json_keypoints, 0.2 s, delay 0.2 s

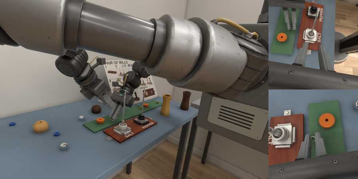R 531 136 39, -11 64 -76, 99 17 1, 11. L 441 242 162, -3 -64 -76, -100 4 0, 26. Camera -19 605 392, 65 -71 -28, -72 -69 9
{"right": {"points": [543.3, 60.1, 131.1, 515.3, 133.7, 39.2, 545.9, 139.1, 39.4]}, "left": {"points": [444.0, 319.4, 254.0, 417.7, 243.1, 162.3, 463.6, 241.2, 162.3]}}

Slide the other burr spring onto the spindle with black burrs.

{"right": {"points": [548.4, 25.8, 207.2, 520.2, 98.8, 115.4, 542.9, 103.9, 115.4]}, "left": {"points": [443.7, 319.3, 254.2, 417.4, 243.0, 162.5, 463.3, 241.1, 162.4]}}
